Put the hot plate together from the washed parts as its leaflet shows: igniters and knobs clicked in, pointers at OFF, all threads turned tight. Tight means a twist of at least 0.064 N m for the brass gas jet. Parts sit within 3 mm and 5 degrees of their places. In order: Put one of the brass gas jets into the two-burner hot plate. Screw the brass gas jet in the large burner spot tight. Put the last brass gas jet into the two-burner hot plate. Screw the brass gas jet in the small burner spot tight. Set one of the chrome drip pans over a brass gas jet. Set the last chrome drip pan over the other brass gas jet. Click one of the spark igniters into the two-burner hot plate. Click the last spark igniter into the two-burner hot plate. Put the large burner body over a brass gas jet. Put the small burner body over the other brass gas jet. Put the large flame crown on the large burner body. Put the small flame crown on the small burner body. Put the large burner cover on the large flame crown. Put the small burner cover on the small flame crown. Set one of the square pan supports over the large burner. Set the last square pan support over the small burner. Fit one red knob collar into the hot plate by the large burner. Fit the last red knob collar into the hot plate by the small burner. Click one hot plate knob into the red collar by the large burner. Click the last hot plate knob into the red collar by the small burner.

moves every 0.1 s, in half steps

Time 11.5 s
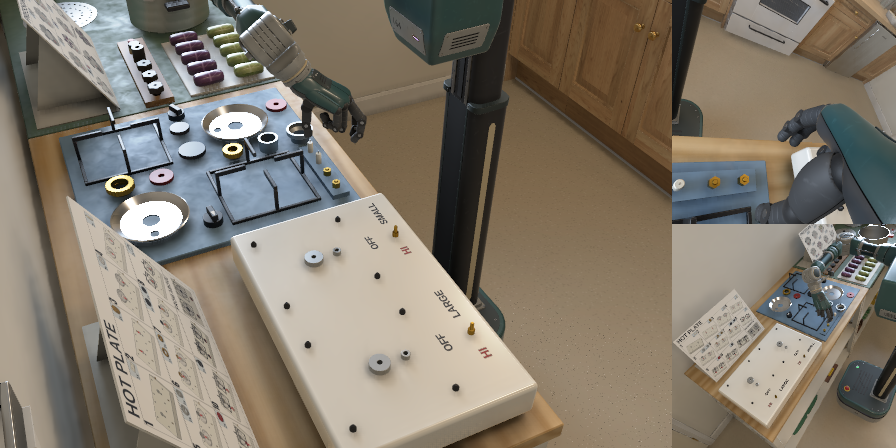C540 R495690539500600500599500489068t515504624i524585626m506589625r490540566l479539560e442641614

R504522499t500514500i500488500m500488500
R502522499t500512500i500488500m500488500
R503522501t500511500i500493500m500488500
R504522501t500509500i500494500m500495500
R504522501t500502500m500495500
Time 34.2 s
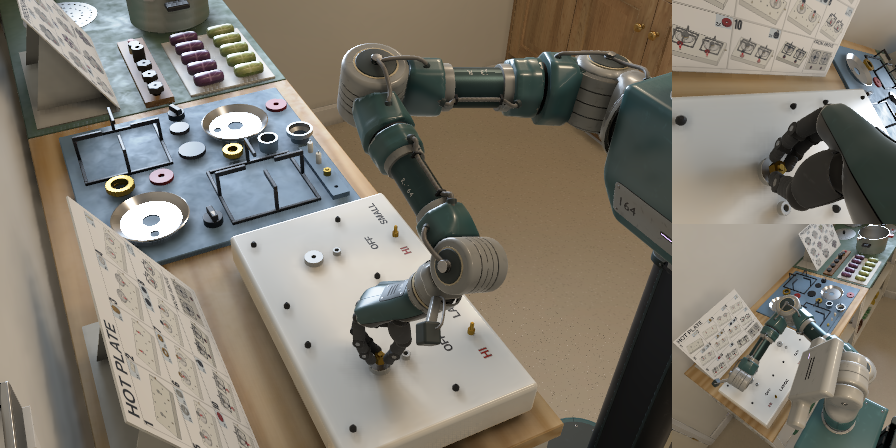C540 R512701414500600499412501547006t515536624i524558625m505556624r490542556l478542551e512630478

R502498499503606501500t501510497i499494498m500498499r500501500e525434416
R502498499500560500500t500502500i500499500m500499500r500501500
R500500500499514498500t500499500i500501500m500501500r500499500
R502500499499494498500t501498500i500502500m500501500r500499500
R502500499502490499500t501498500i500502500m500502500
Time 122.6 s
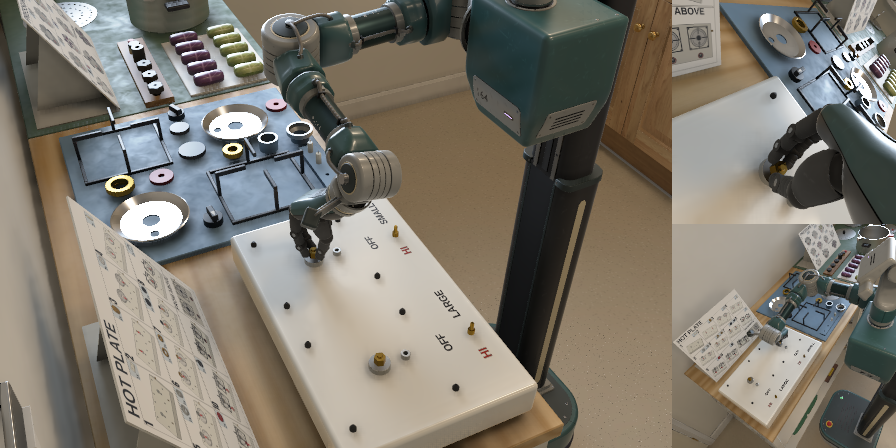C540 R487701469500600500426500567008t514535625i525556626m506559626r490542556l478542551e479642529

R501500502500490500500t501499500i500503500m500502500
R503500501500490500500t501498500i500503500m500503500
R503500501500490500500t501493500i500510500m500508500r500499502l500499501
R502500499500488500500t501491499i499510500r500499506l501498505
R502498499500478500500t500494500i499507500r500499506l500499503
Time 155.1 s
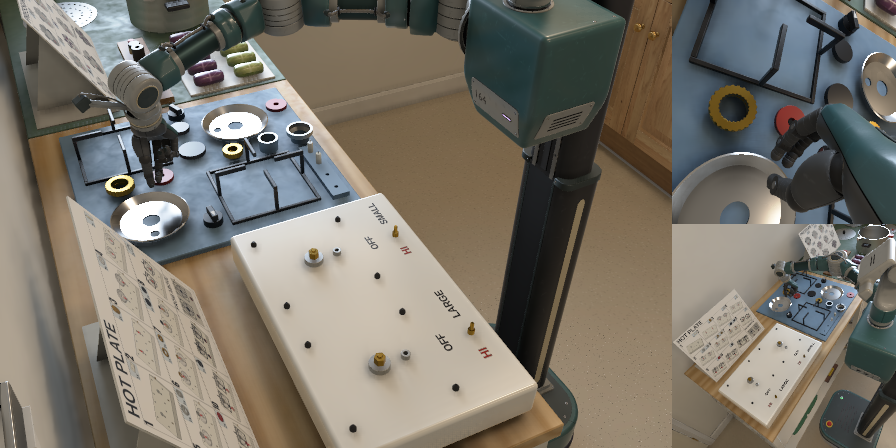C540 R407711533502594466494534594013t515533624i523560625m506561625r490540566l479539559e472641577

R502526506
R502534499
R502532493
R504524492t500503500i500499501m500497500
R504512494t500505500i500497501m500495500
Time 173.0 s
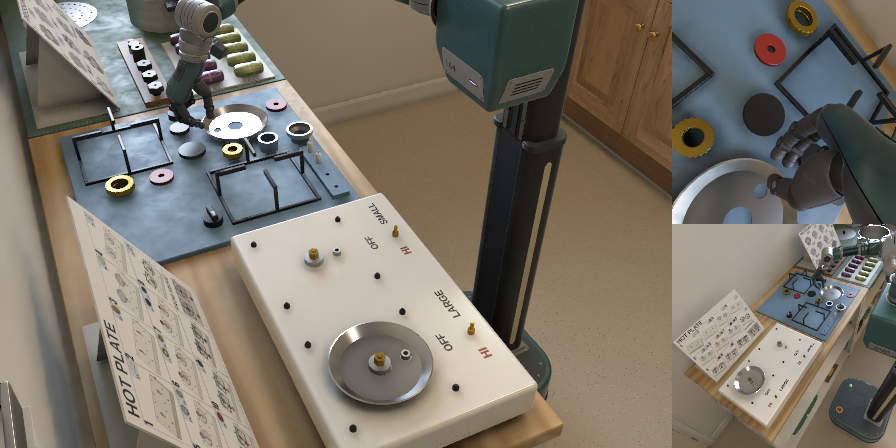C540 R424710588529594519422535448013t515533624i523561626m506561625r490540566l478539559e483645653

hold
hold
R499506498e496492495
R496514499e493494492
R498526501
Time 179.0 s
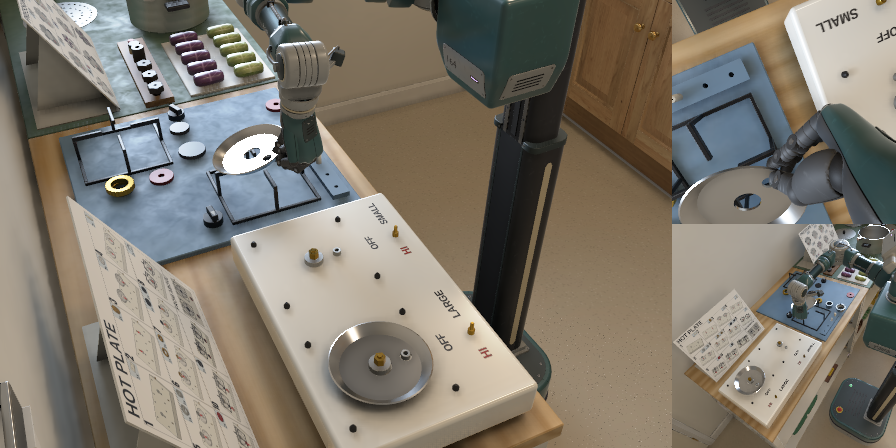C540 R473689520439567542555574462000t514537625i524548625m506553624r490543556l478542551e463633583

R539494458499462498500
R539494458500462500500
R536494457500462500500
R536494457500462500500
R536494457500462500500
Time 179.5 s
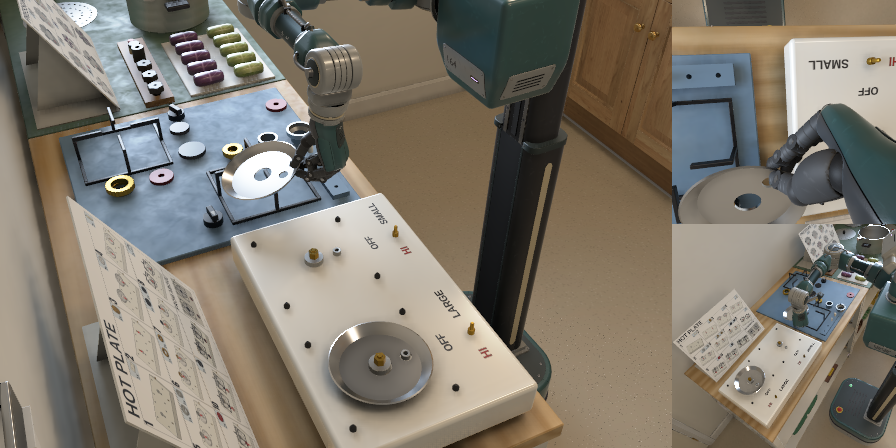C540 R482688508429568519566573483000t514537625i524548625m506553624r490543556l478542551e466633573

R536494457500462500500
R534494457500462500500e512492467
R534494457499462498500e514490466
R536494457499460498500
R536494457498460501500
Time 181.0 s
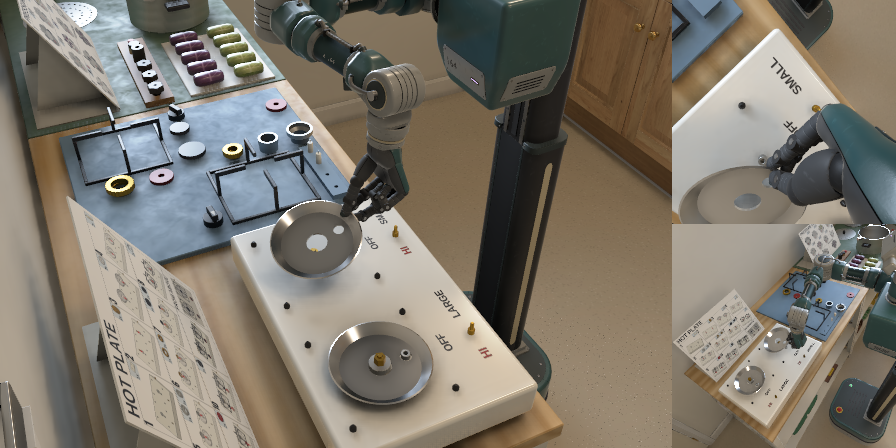C540 R503689479440569460558572538000t514537625i524548625m506553624r490543556l478542551e475634552

R503498501500500500500t506522492
R502500499
R502504499500504500500
R502510499500510500500
R503516501500516500500
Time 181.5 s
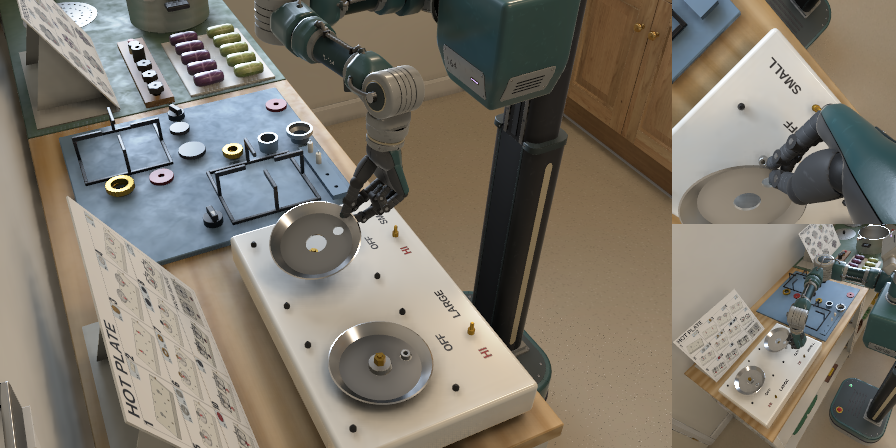C540 R503690479439570462559572537000t515538625i524549625m506553624r490543556l478542551e475635551

R502522499500518500500
R502526499500514500500
R503526501501508502500
R504522501500504500500
R504518501e498522501
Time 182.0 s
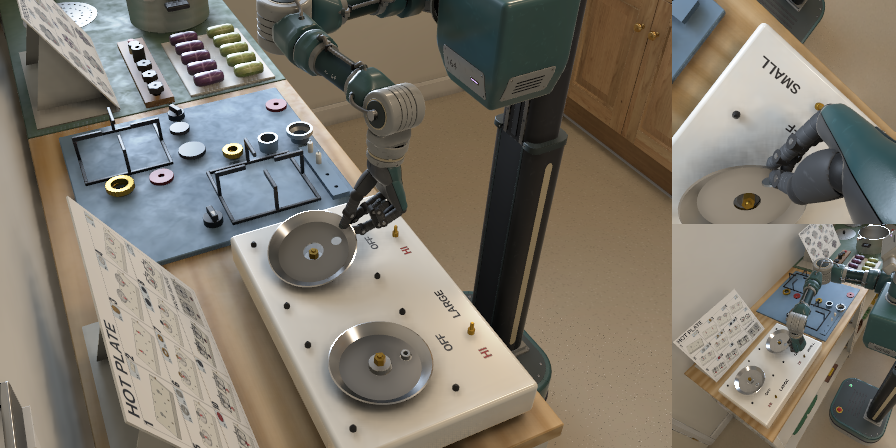C540 R503696479436570469563571531000t515538625i524549625m506553624r490543556l478542551e476638550

R503516501e499528503
R503516503500500500500e497530505
R505516503501500497500
R504516501
R503516501
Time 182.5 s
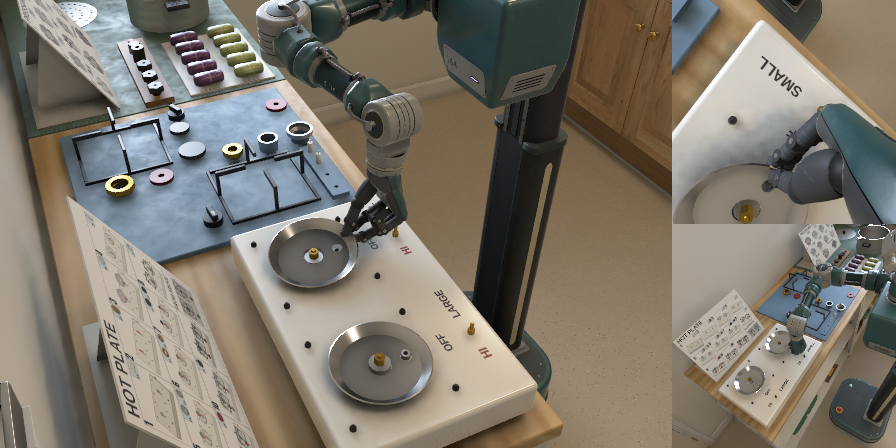C540 R503701479437571470564570531000t515538625i524550625m506553624r490543556l478542551e476644550

R503512501500500500500
R503510501
R503508501501500497500
Rt505521491i498495497
hold
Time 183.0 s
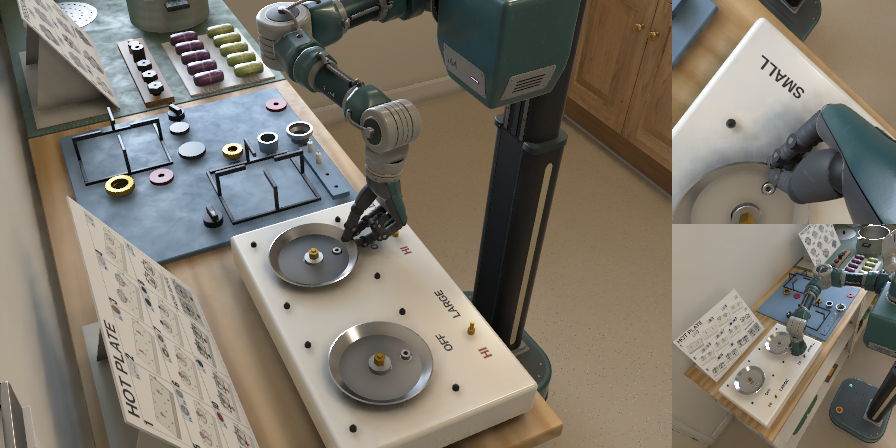C540 R503703479438572470565569531000t516539625i524550626m506553624r490543556l478542551e476646550

hold
R503498501t503511496i499497499m500498499
Rt500500501i501500500m500500501
R502496499t500499500i500501500m500501500
R502496499t500499500i500502501m500502500
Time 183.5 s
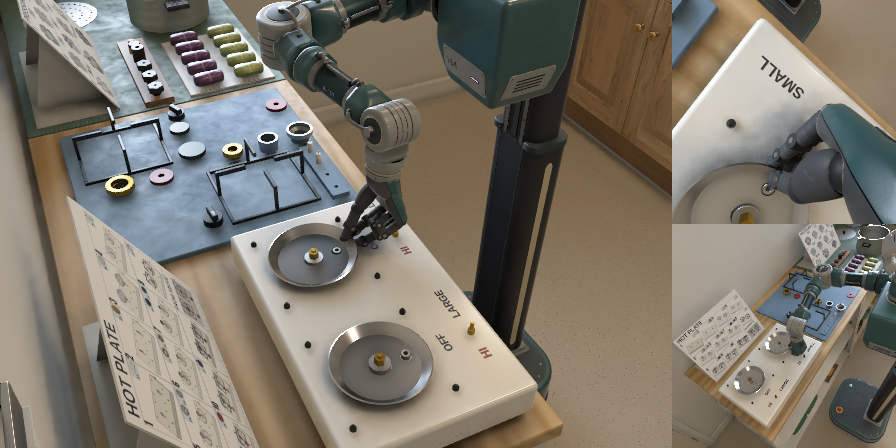C540 R504703479438572470565569531001t515536625i524550626m506553625r490543556l478542551e476646550

R502496499t500499499i500503501m500503499
Rt501499499i500505501m500503500
Rt500495499i500512500m500506500r500498503l500499503
Rt500497500i501513498m500505501r500497504
Ri500513498r500498506l501498506
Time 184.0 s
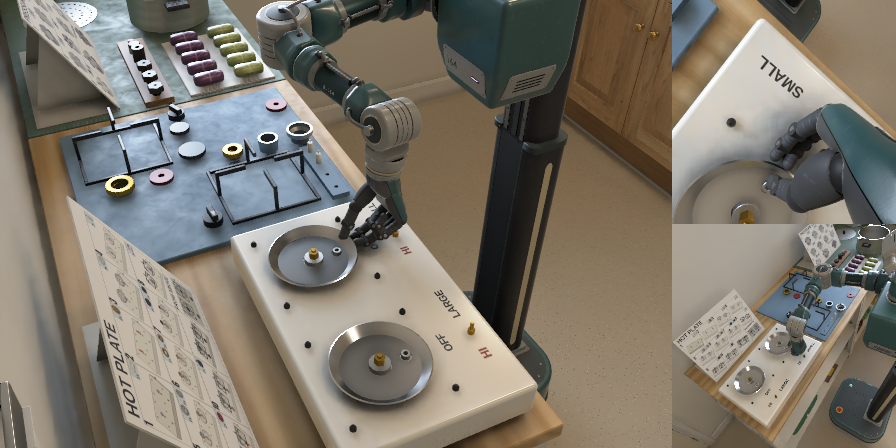C540 R503702479438572470565569531013t515532624i524562625m506558624r490541559l478541553e476645550

Ri500503499m500504502r500499505l500499504
R503500501t500501500i499497501m500505502r500499503l500500503
R505496503i500496501r500500502l500500502
R509490503i500497500m501505502r500500502
R513478506m501504502
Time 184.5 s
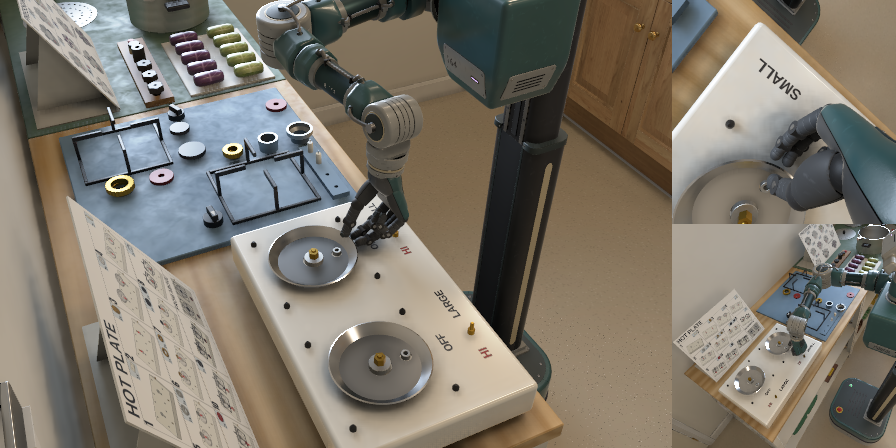C540 R504701480438572470565569531014t515533625i524561626m506563626r490540565l478540558e476645550

R514468512500502500500m501500500r500500502l501500501
R508466531503506495500m500498499
R497470549506512487500t500498500i500503500m499500499
R483484577508518480500t500494500i500506500m499504499l500499501
R475496597510524473500
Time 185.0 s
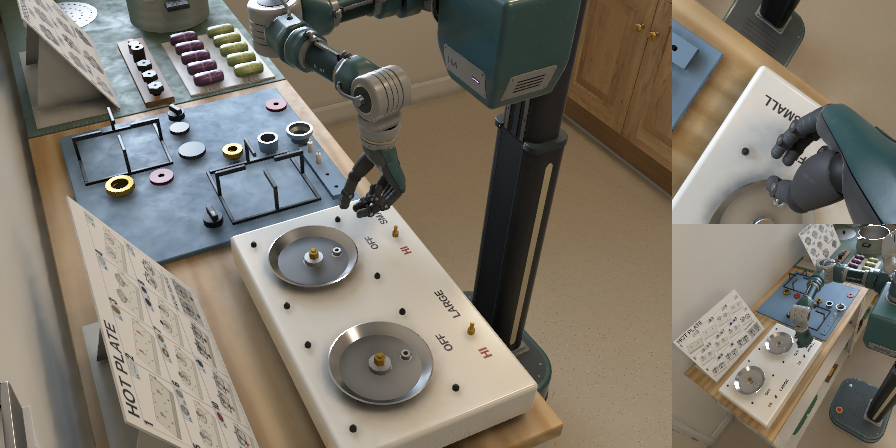C540 R504695493443580479575560527020t515529625i524564625m506565625r490540566l479539559e471643558

R471504611509528470500
R472506612508528468500
R472508612508528468500
R472508612506528468500e484522638
R470510613504528467500
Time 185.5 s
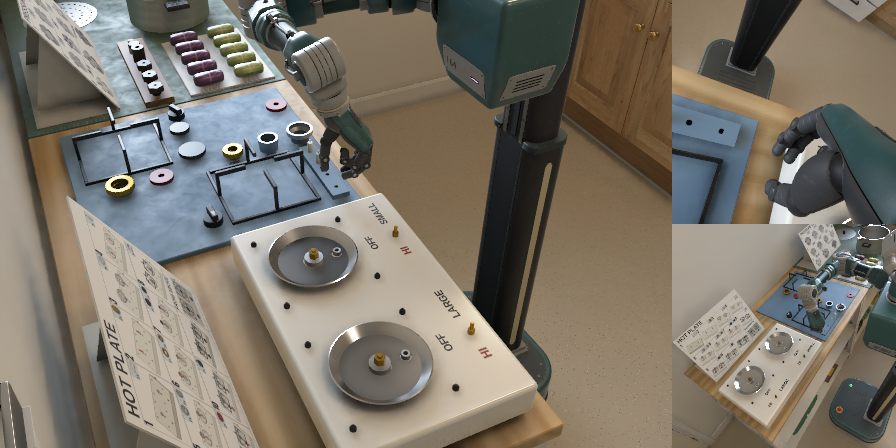C540 R496697523466594496593535509024t515527625i524566625m506566625r490540566l479539560e463651591

R470508613504528467500
R470510613502528468500
R473512610500528468500
R474520599499524471500
R477526585498520475500e546504603
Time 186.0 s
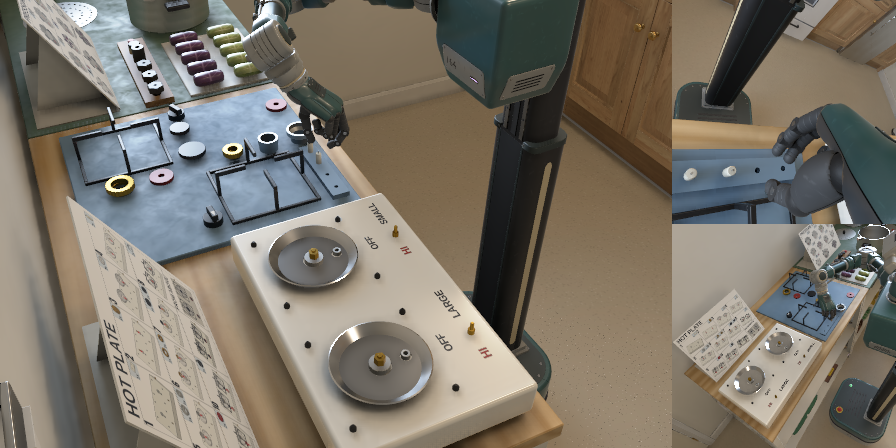C540 R489701552493600500599507486024t515527625i524566625m506566625r490540566l479539560e470656629

R485528557499514484500e535502568
R494526532499508490500e522500541
R499516511501504496500e509502516
hold
R502500499
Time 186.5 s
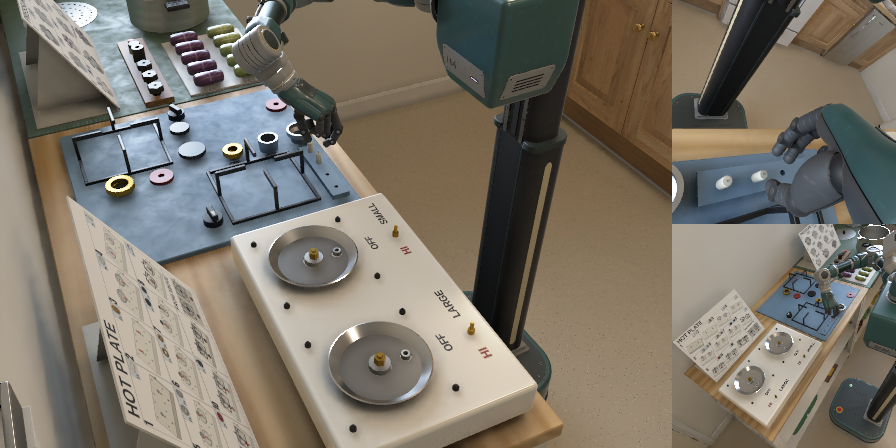C540 R487705558500600500598500480024t515527625i524566625m506566625r490540566l479539560e475656639

hold
R503500501
R503510501
R503522501
R503534501
R502540499
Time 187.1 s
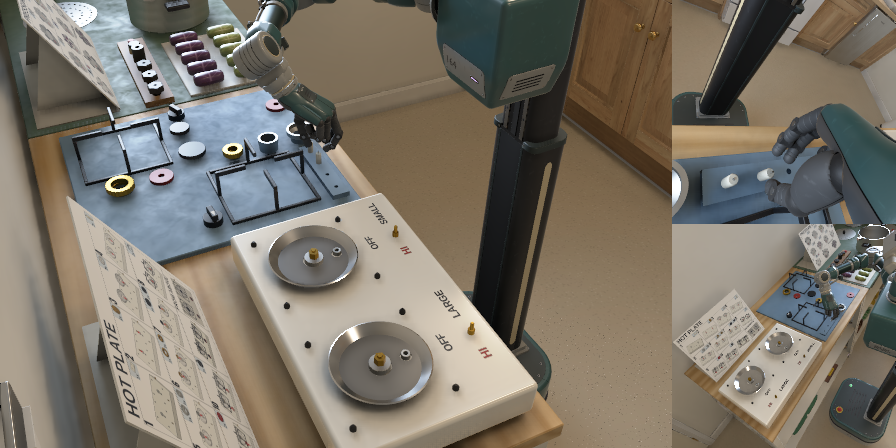C540 R487710559500600500598500480024t515527625i524566625m506566625r490540566l479539560e476658639

R502534499
R502522499t500504500i500497500m500498500
R504512499t500506500i500495500m500496500
Rt500506500i500495500m500496500
Rt500505500i500495500m500496500
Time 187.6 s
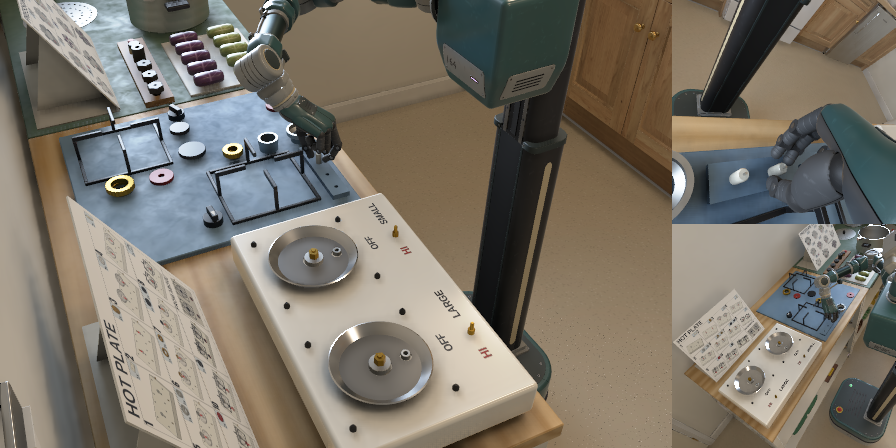C540 R487715559500600500598500480016t515532625i524562625m506563625r490540566l479539560e476660639

R502500499t500505500i500495500m500496500
Ri500495500m500496500
Ri500497500m500496500
Rt500505498i499497499m500498499r500500499l500500499
Rt501509496i499496498m500497498r500500497l501500498
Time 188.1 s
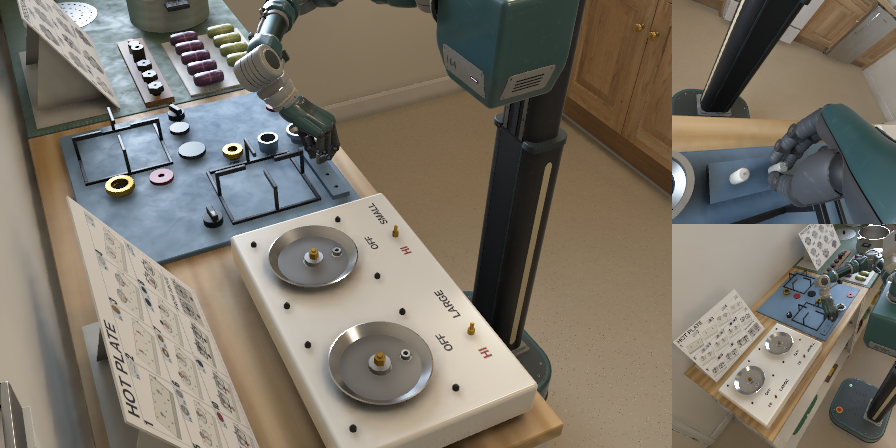C540 R487715559500600500598500480007t515536625i524557626m506559625r490540566l479539560e476660639

Rt500507498i499498499m500498499l501500497
Rt500507498i500497499m500497499r500500497
R502498499t500507498m500496499r500500497l501500497
R502490499t500508498i499496499m500495498r500500497
R504478499r500500497l500500498
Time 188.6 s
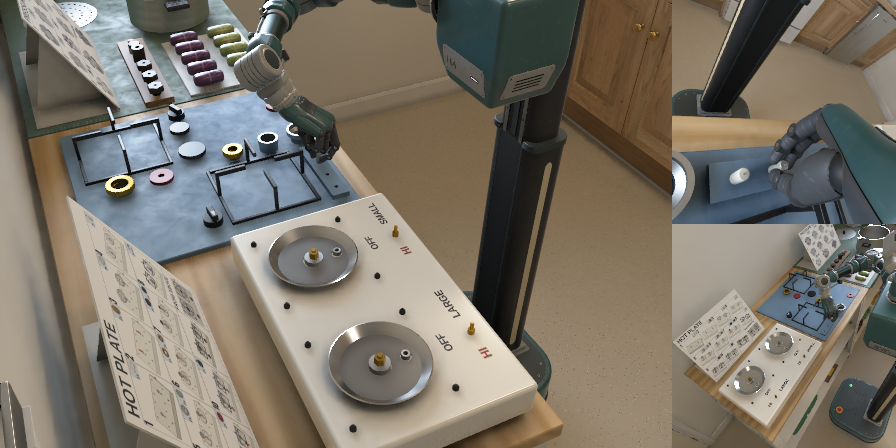C540 R487715559500600500598500480004t515539624i524556625m506559625r490540561l480539555e476660639

R503458497r500500497l500500498
R501444491500502500500
R500436475500510500500t500505498i500497499m500496498r500501498l500501498
R500438456500516500500m500497499
R500448429500526500500t500504499i500498499r499502499e475482462
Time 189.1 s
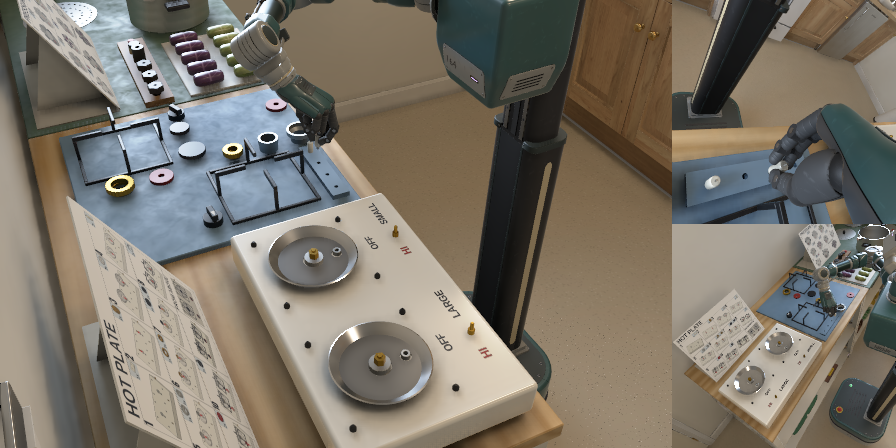C540 R487703556500600500597500476004t515538624i524555625m506559625r491540558l479539553e474656636

R498458410500534500500t500504499l500501500
R496466404500536500500t500505498m500496498
R498474410501534502500t500506498r500501500l500501500
R499482433501526502500t500507498i499497499
R500488456500518500500t500510497i499496499m500494498r500501499l500501499
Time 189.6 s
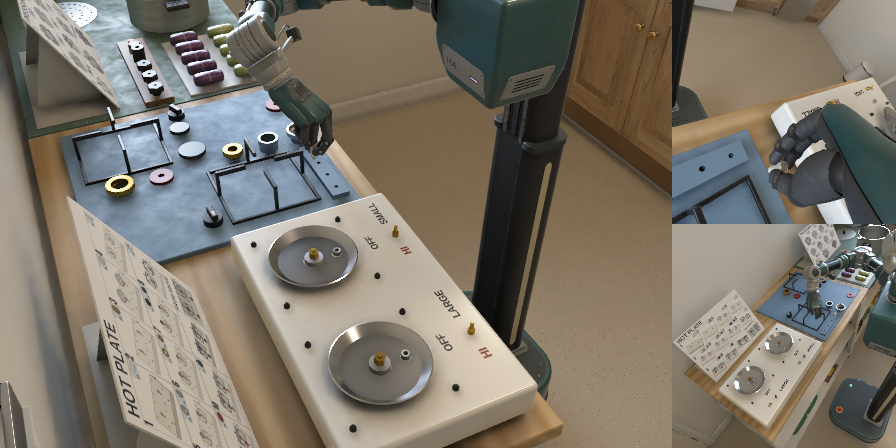C540 R486693532500600501585500448004t515538624i524555625m506559625r490542558l478541552e467654622

R501494479498510501500t500509497
Rt500507498i499497499m500495498r500501498
Rt500505498i499498499m499496498r500501499
Rt500505499m499497499
Rt500504499i500499500r500500501l501499501
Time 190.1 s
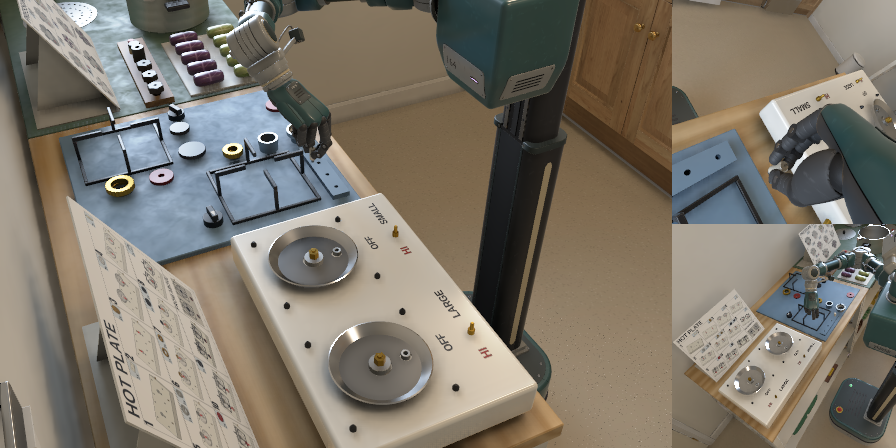C540 R485692530500600500583500444004t515538624i523555625m506558625r490543556l478542551e467654620

Rt500505499m500497499r500499502
hold
R504502499t500504499m500497499l500500501
Rt500503499m500498499r500500501l500500501
Rr500500502l500500502
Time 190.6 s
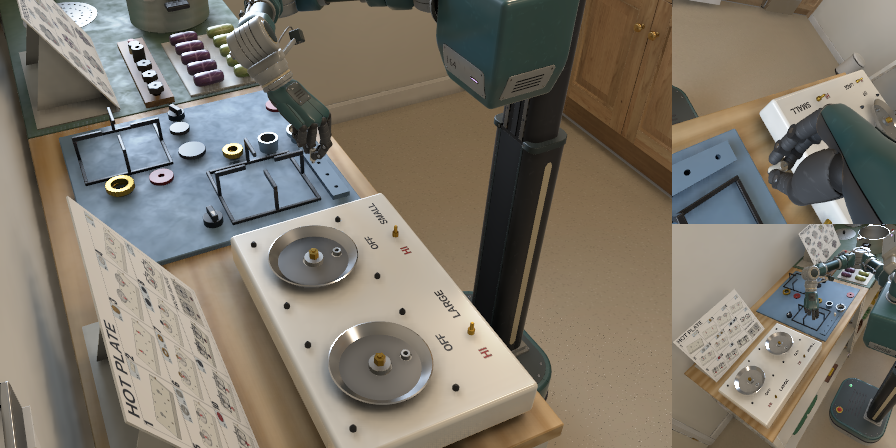C540 R485692530500600500583500444004t515538624i524556625m506559625r490542558l478541553e467654620

Rt500502500i500499500
Rr500499502l501499502
Rt500501499r500499502 B500503500
Ri500500499m500499499l500499502 B500510500
Rr500500502 B500521500
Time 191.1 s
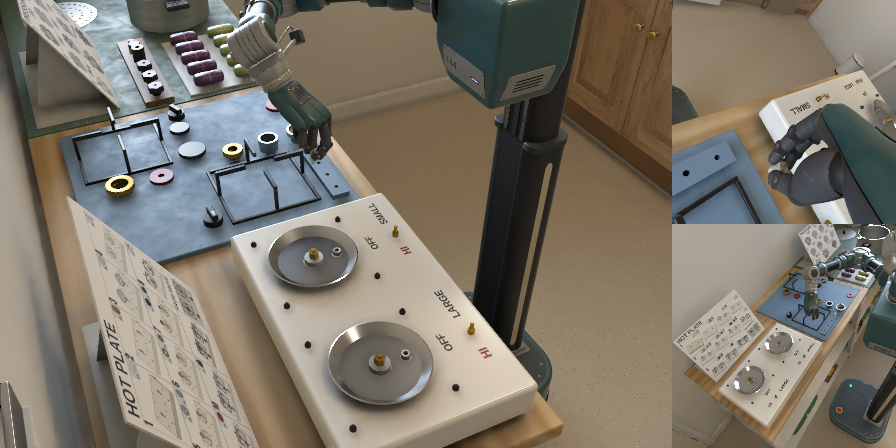C540 R486692529500600500583500444005t515537624i524555625m506558625r490541561l479540556e467654619

B500532500
Rt500506499i499498500m500497499 B501542500
Rt500509497i499497499m500495498r500500497l501501498 B501550500
Rt500509497i499496499 B501558500
Rl501501498 B501563500
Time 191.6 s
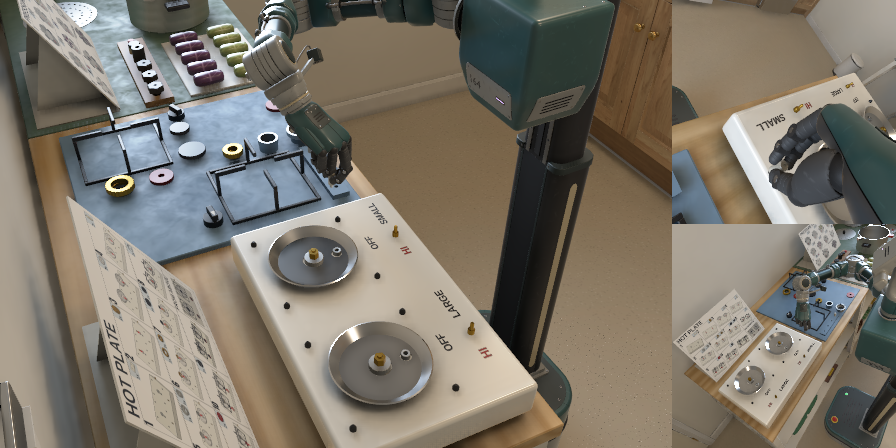C540 R495692508500600500583500444003t516539624i524555625m506558625r490541560l479540555e477654598

Rt500507498r500500497l500501498 B501567500
Rl500500498 B501569500
Rt500506498r500501497l500500498 B500570500
Ri499497499l500501498 B501568500
Rt500506498i499498499r499501499 B501565500
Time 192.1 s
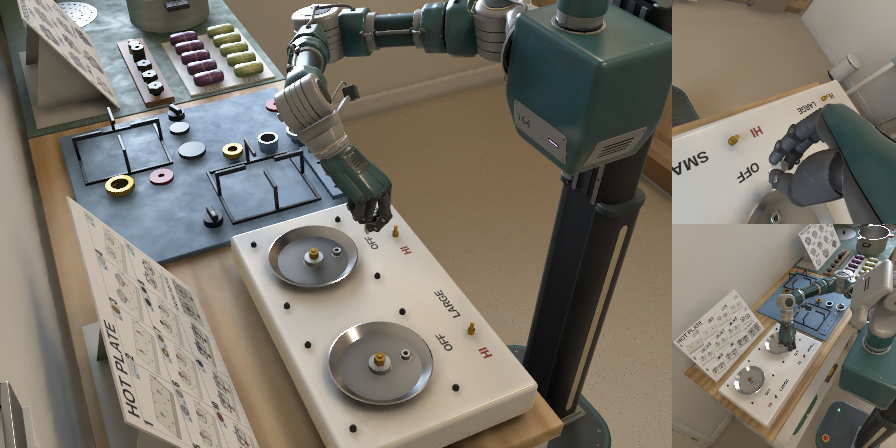C540 R511692475500600500583500444003t515538624i524555625m506558625r490542557l478541552e492654566

B501560500
Ri500498499m500497498 B500553500
B500545500
Ri500497499m500496499r500501500 B500536500
Rt500507498i499497499 B501525500
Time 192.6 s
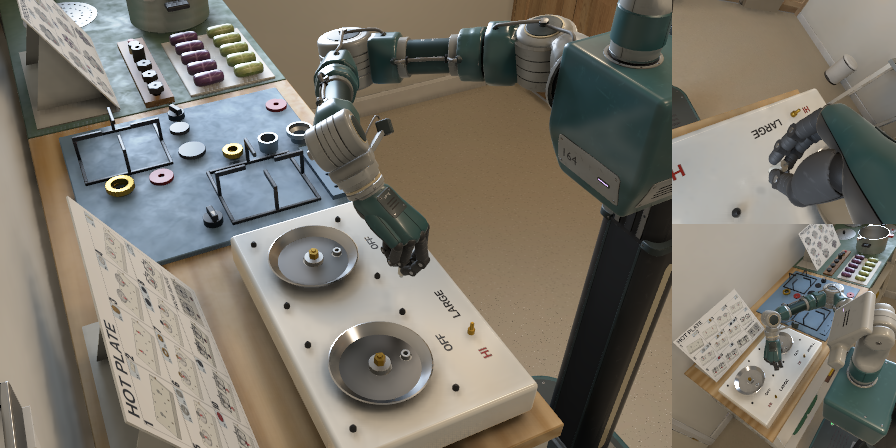C540 R522692451500600500583500444003t515538624i524555625m506558624r490542556l478542551e504654542

Rt500508498 B501514500
Rm500495498r500500499
Rt500506498
Rt499505498m500496498
Rt499504499i500498500m500497499r500500501
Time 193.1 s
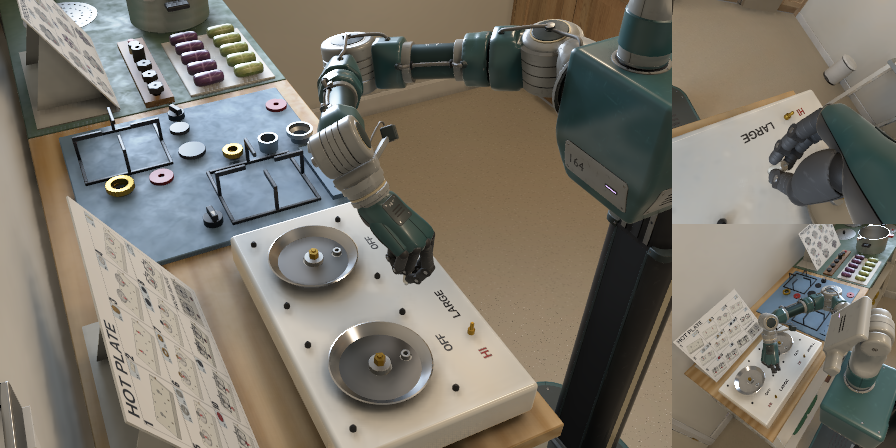C540 R523692448500600500583500444003t515538624i523555625m506558625r490543556l478542551e505654539

Rl500499501
Rr500500502
Rt500503499i500499500m500498499l501499502
Rr500499502
Ri499500499r500499502l501500502
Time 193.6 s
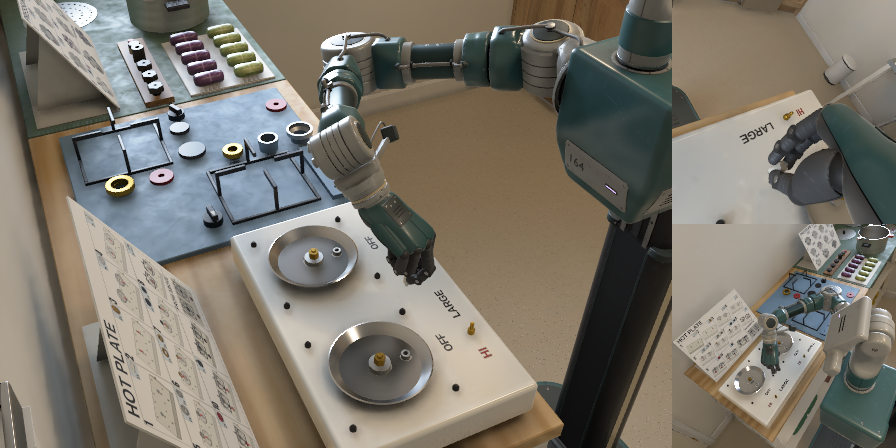C540 R523692448500600500583500444004t515538624i524555626m506559625r490542558l479541553e505654539

Rt500502499r500499502
Rr500499502l500499502
R502500487500504500500t500503499i500499500
R501500470500512500500t500506498i500498499m500496498
R498498442500522500500t500508498i500497499r500501498l500501498
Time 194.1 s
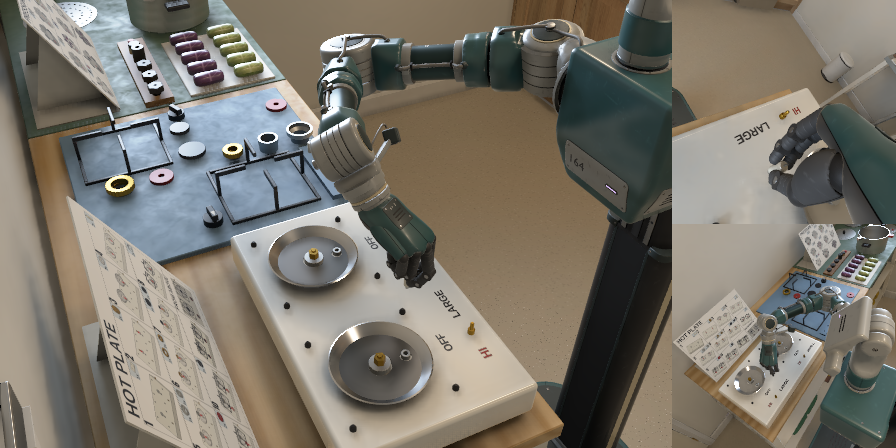C540 R524692446500600500582500442005t515538624i523556625m506558625r490541561l478540555e504654537

R496498417501532502500l501501498
R497502402501538502500t500508497i499497499m500495498r500501497l501501498
R497506402501538502500t500509497i499496499r500501497l500501498
R497506421498532501500m500494497e493494447
R497506446498522501500l500501498
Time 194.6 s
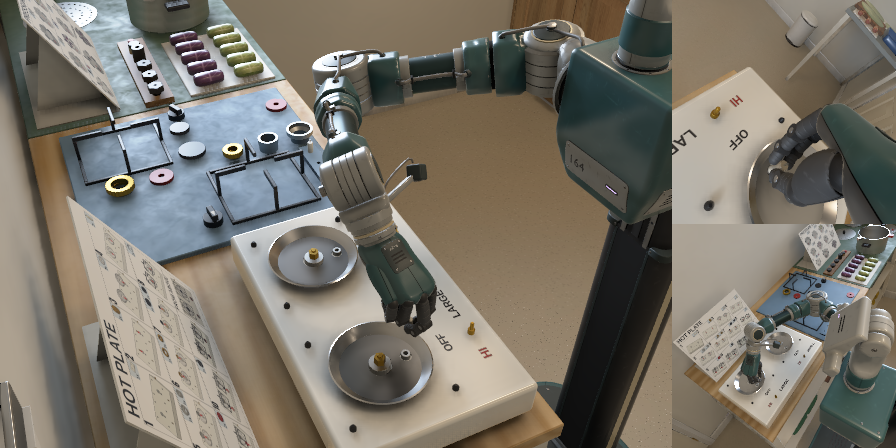C540 R522693422500600501560500420003t515539624i524555625m506558625r490542557l478541552e502654521

R500504475498512501500
R501502491t500507498i499498499m500495498r499501499
Rt500505499i499499500m500496499
Rm500497499r500500501l500500501
Rt500504499l500499501
